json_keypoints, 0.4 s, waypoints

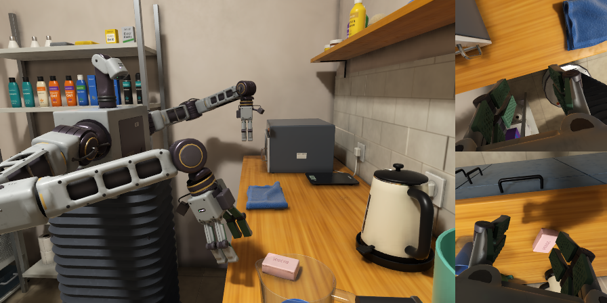R 518 -430 96, 42 3 -91, 33 92 18, 76. L 534 337 221, 1 -3 -100, 1 -100 3, 66. Camera 565 -1004 434, -9 97 -21, 100 9 -3
{"right": {"points": [468.2, -433.5, 204.7, 502.3, -473.8, 86.8, 534.0, -385.4, 104.5]}, "left": {"points": [533.0, 339.9, 341.3, 534.7, 293.9, 222.4, 533.8, 379.7, 220.2]}}

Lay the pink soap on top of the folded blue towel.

{"right": {"points": [482.3, -430.1, 202.7, 516.2, -470.4, 84.8, 547.9, -382.0, 102.4]}, "left": {"points": [531.1, 343.4, 343.3, 532.1, 300.1, 223.5, 531.2, 385.4, 223.1]}}
